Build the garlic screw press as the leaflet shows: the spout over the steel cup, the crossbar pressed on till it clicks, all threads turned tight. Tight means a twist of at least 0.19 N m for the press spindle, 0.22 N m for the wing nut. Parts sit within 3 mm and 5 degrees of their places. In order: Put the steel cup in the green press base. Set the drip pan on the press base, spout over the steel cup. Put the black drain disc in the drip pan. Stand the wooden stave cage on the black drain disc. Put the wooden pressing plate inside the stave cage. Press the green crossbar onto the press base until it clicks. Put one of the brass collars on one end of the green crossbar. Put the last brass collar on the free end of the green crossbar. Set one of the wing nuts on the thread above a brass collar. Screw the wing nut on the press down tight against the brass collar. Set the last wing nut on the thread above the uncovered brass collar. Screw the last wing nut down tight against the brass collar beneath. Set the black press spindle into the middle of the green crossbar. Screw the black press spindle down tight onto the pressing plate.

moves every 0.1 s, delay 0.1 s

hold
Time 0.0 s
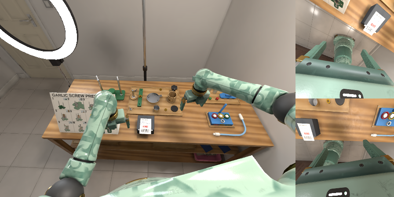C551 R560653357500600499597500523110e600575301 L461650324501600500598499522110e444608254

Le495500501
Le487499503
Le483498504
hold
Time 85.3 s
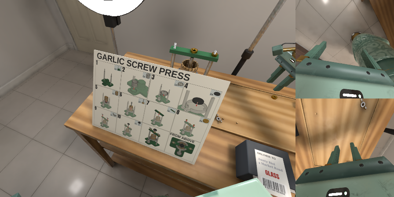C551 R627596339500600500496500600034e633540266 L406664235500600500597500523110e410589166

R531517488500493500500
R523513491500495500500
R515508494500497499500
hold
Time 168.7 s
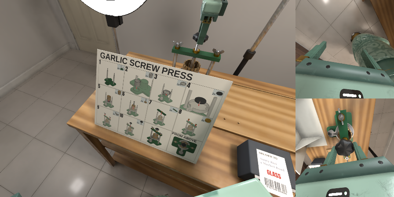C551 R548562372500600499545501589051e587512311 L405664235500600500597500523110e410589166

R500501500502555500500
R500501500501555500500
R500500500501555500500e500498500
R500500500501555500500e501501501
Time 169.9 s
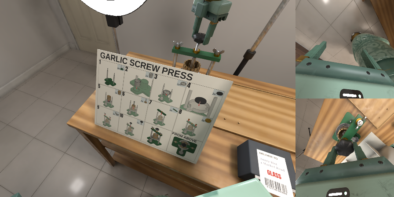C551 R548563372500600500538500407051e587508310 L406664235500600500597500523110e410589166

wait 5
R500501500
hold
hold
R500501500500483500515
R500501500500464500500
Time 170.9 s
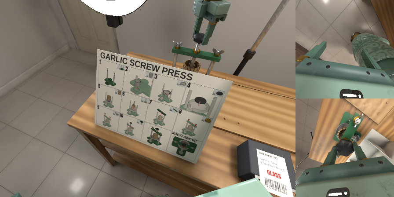C551 R548563372500600500538500407051e587509310 L406664235500600500597500523110e410589166

R500501500500452499500
R501499500500447499500
R500499500500443500500
R500500500500443500500
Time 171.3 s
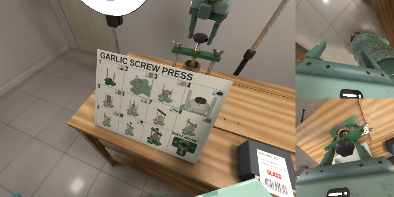C551 R548563372500600500594500465066e588514312 L406664235500600500597500523110e410589166

R500500500500443499500
R500499499500443499500
R500499499500443500500
R501500499500443500500
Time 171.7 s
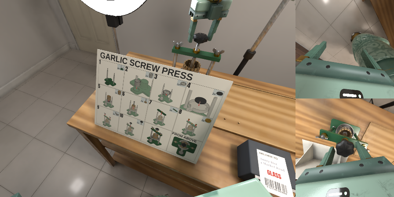C551 R548563372500600501589499545066e589520313 L406664235500600500597500523110e410589166

R501500500500443499500
R500500500500442499500
R499499500500443499500
R500499499500444499500
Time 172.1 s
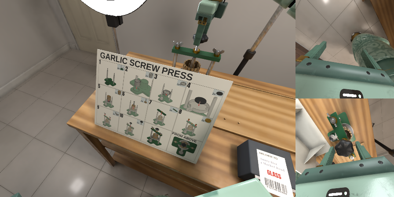C551 R548563372500600500536500593066e589525314 L406664235500600500597500523110e410589166

R500499499500443499500
R500500500500443499500
R500500500500442499500
R500500500500444499500
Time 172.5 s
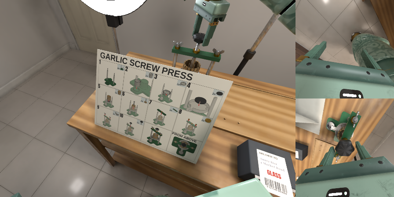C551 R548563372501600501445500584066e588530315 L406664235500600500597500523110e410589166

R500499500500444500500e498507501
R500500500500443500500e499503501
R500500499500443499500e500501500
R500500499500443499500e500501500
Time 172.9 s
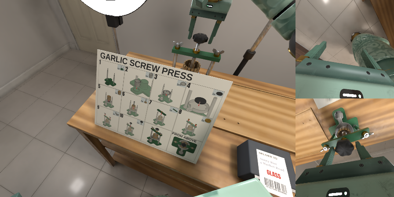C551 R548563372500600501404500527066e587533316 L405664235500600500597500523110e410590166

R500499500500443499500e500499500
R500499500500443499500e500499500
R500499500500442499500e500499500
R500499499500447500500
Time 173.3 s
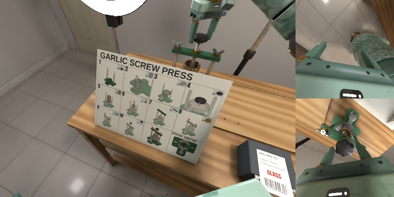C551 R548563372501600501416501446066e587532316 L406664235500600500597500523110e410589166

R501500499500466500500
hold
R500500500
hold
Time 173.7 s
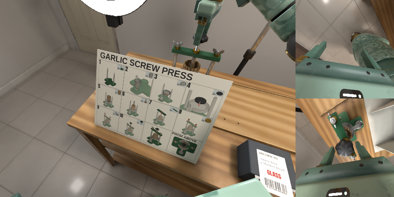C551 R548563372500600501444501417066e587534316 L406664235500600500597500523110e410589166

R500499499500501500460
R500499499500506500460
R500500500500514500460
R500500500500530500490
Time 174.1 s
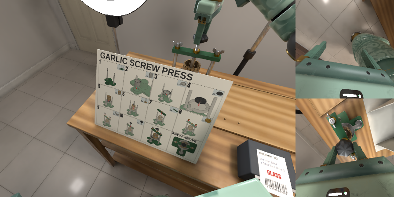C551 R548563372501600501433501426050e587533316 L405664235500600500597500523110e410589166

R500500500500546501490
R500500500500554501490
R500500500500555501500
R500500500500556501500
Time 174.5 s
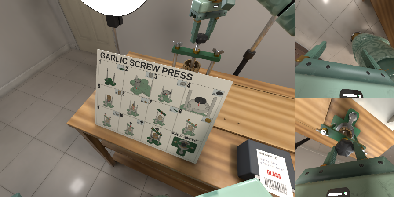C551 R548563372501600500401501484050e588528315 L406664235500600500597500523110e410589166

R500500500500556501500
R499500500501556502500
R499500500501555502500
R499500500501555502500
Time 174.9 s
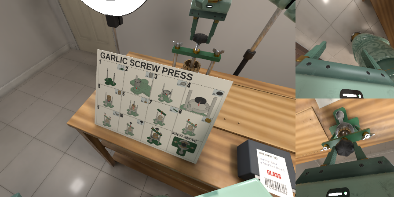C551 R548563372502600500427501568050e588523314 L405664235500600500597500523110e410589166

R499501500501556501500
R499501500502556501500
R499501500502556501500
R499501500502555501500e503487496
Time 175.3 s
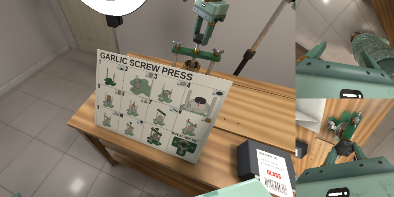C551 R548563372501600499490501600050e588518313 L405664235500600500597500523110e410589166

R499501500502554501500
R499501500502556501500
R499501500502555500500
R499501500501555500500
